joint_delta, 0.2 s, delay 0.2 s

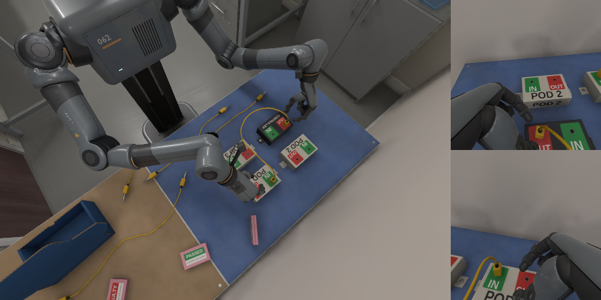R joints 50 21 -47 86 33 -64 77, 669 67 110, -4 51 -86, 99 -10 -11, 15, tips 16 25 124, 26 69 125, 6 44 69, -13 42 62. L joints 17 20 19 106 35 -101 28, 554 354 100, -11 -51 -85, -92 -27 29, 17, tips 15 -22 123, 25 -68 124, 6 -45 69, -13 -40 63. Torso joints 623. Base. Camera 714 -88 800, -27 20 -94, 61 80 -1

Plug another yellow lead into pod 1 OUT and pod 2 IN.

R457609464714421296536501t500499500i500501500m500500505r500499505 L421526418651364479525499t501499500i500500500m500501505r500500503 B500500500
